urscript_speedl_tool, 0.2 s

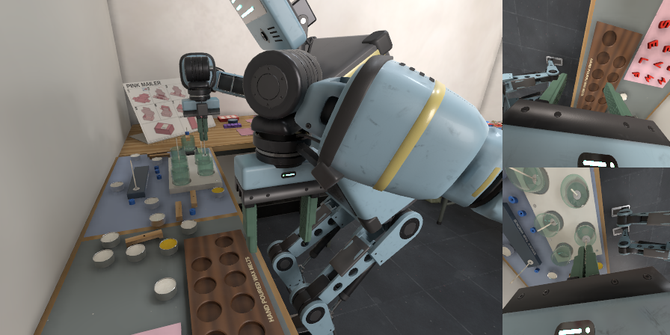R -160 264 869, 1 100 1, 96 -1 28, 2. L 35 245 321, 0 100 0, -96 0 -27, 70. Base. Camera 408, -1 40 92, 100 2 0

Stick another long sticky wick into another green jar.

speedl(in_tool([-0.004, -0.008, 0.028, 0.00, 0.00, 0.00]), a=5) # right
rq_move(255) # right
speedl(in_tool([0.000, 0.000, 0.000, 0.00, 0.00, 0.00]), a=5) # left
rq_move(94) # left
set_base([0.000, 0.000, 0.00])
